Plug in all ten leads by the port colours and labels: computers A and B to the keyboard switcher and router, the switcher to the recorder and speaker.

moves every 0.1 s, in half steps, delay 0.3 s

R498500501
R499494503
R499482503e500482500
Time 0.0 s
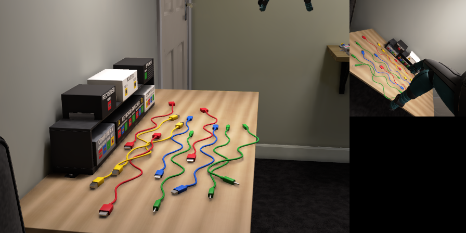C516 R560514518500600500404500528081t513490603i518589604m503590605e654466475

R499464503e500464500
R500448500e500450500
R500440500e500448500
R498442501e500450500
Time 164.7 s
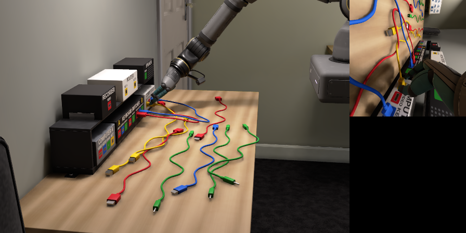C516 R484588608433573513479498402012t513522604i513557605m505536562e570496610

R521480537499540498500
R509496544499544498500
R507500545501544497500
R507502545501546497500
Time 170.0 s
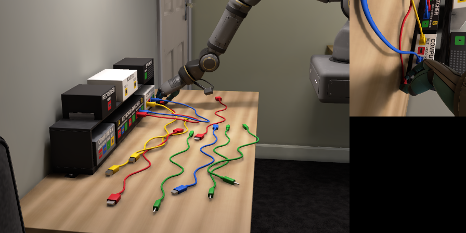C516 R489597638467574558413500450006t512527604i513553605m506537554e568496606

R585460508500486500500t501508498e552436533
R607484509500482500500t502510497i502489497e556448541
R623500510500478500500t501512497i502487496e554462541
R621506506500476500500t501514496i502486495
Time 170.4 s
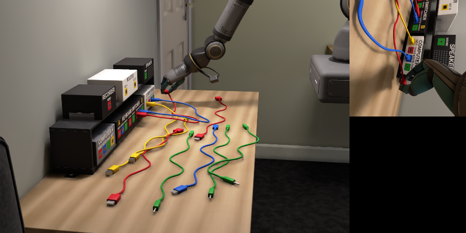C516 R495586638465574557415500448007t512526604i513553606m506538553e572487607

R599506495499470498500t501515495i503484494
R564506477499464498500t501517494i503482493
R519502459497458499500
R480500446498456501500t501518494
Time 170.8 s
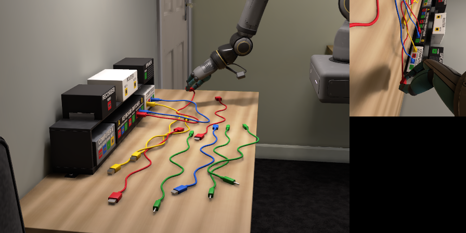C516 R516586639457574552423500437007t513526604i513553606m506538553e582479614

R458496440500456500500t501512496i502487496
R450496437500456500500t500508498i501492498
R450496437500456500500t501508498
R448496438500456500500
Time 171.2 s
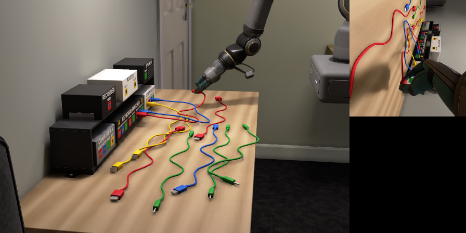C516 R518586631445574539441500419006t513526604i513553605m506538553e584478616

R441498443500458500500
R434504451500462500500
R430512470498472501500
R431518487498484501500t501511497i502489497
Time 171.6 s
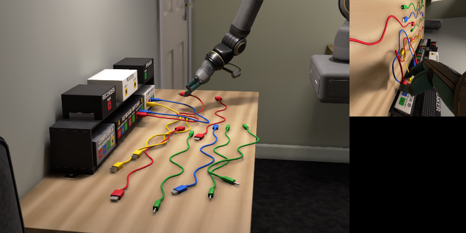C516 R510585621438574525463500407007t512526605i513553606m506538553e580481614

R439520501t501512496i502488496
R450518505500498500500t501514495i502486495
R466512507t502516495i502485495
R478508505t502514496i502487496
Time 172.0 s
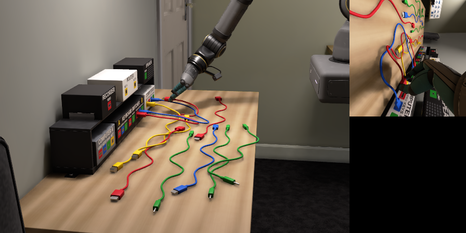C516 R497587614434574512481500402007t512526605i513553606m506538553e574489612

Rt501509498i501492498
R496502502
hold
hold
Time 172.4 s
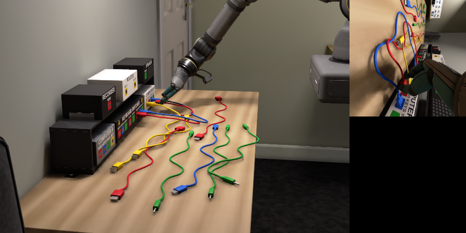C516 R490590615434574511482500402007t512526604i513553606m506538553e570496611

hold
R496498502
R492496501499500498500
R489496500498498496500
R489496500
R491498500
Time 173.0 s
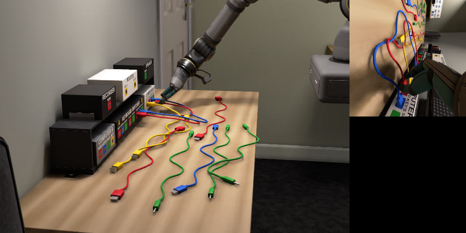C516 R489590615434574512482500402007t512526605i513553606m506538553e570497611

R494498501
R495500502
R495500502
R495500502
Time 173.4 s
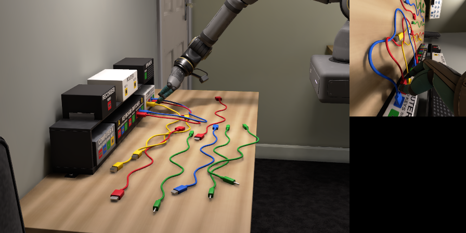C516 R487590615435575511483499401007t512526605i513553606m506538553e569498610

R494498501t502510497
R495498502t502512496i502489496
Rt501513496i502487496
Rt501514495i503485495
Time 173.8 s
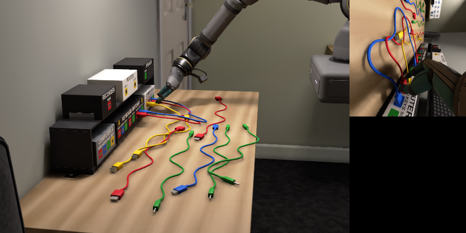C516 R487590615435575510483499401007t512526605i513553606m506538553e569499610

Rt501516494i503484494
Rt501518494i503482494
Rt501521492i503478491
R496500502t503530485i505469484m500500501
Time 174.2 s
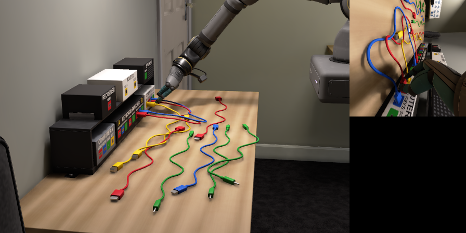C516 R486590615435575510483499401006t514527604i514553606m506538553e569499610

R495500502t504532484i506468483
R494500505
hold
hold
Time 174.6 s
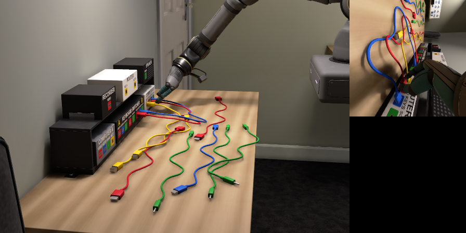C516 R486590615435575510483499401005t514527604i513553605m506537553e569499610

hold
R493500503
R492500506
hold
Rt502531484i507467482m500500499
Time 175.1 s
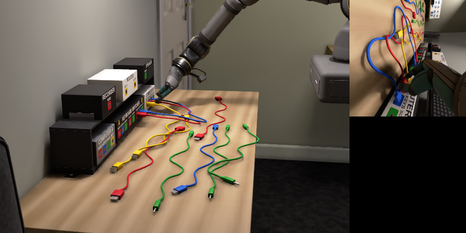C516 R486590615435575510483499401005t514528604i513553605m506537553e569499610

hold
hold
R499500503t500527487i505471485
R504502500t500524490i505474488
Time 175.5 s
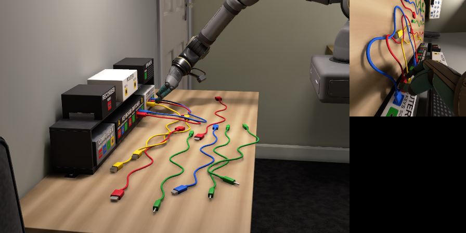C516 R486590615435575510484499401005t515528604i513553605m506537553e569500610

R511502500t499522491i504476490
R514502496t500520492i503477491
R515500495t501517494i503481493
R515498495t502510497i501488496
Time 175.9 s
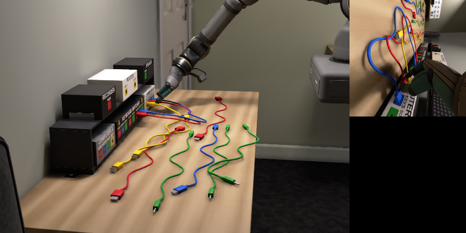C516 R486590615435575511483499401005t513527604i513553605m506537552e569499610

Rt504508498i499491497
Rt505509498
R496500500
R492500501
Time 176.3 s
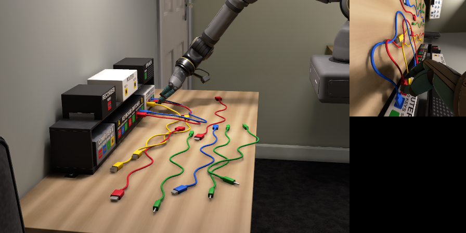C516 R489590615435575511483499401007t510526604i513553606m506537552e570497610

hold
hold
hold
hold
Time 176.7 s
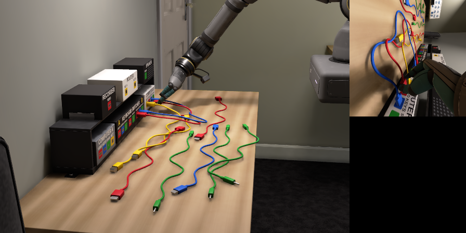C516 R489590615435575511483499401007t512525605i513553605m506537552e570497610

Rt500510497i501492498
hold
hold
R498500501499500498500t502509498
R494500501
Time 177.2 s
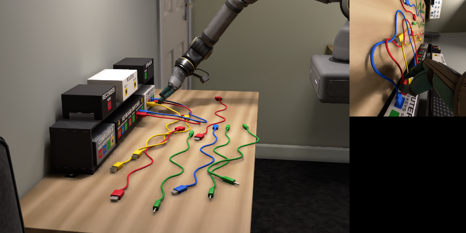C516 R488590615435575511483499401007t512526604i513553606m506537552e569498610

R492500501
hold
R495498502
R495498502
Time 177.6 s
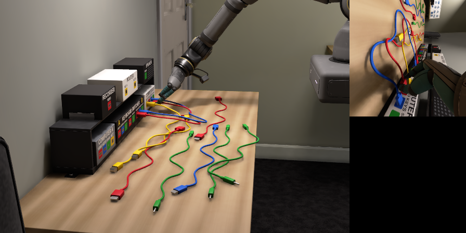C516 R488590615436576510483499401007t512526605i513553606m506537552e569498610

R494498501
R494500501
Rt501511497i502490497
Rt500513496i502488496
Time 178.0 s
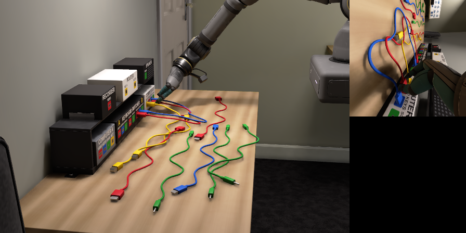C516 R487590615436576510483499401007t513526605i513553606m506537552e569499610

Rt500514495i502486495
Rt500516494i502485495
Rt501518493i503483494
Rt502522492i504479492m500500501
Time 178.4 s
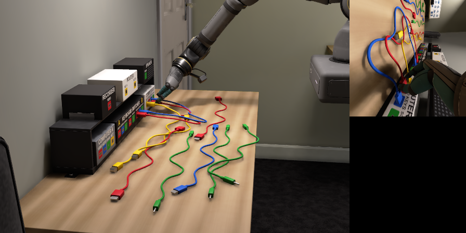C516 R486590615436576510483499401007t513526605i513553606m506537552e569499610

R496498502t503531485i506470485
R495500502t503532484i504468483
Rt504530486i501471485
R494500501498500501500t506531485i504469484m500500499
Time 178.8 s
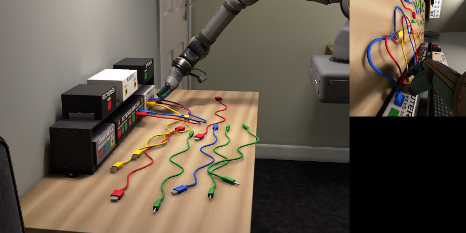C516 R486590615436576510483499401006t513527604i517552606m506537553e569499610

Rt507533483i505468483
hold
hold
R491498504
